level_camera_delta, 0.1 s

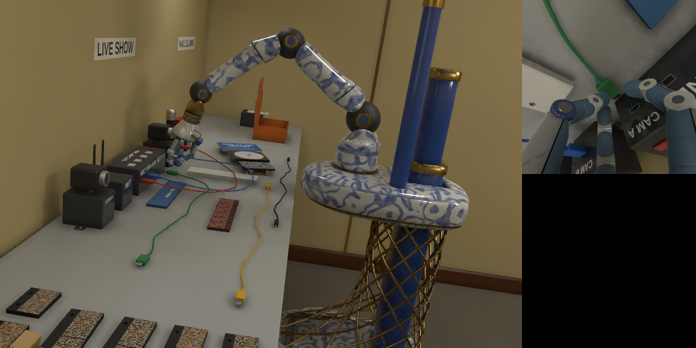R -233 461 1679, -26 97 3, -96 -25 -8, 20, tips 0 -8 147, 29 12 146, -16 2 149. Base. Camera 508, 3 27 96, 99 -12 0

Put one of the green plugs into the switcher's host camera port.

R500500500500500500490t500500500i491499501m507502498 B500500500
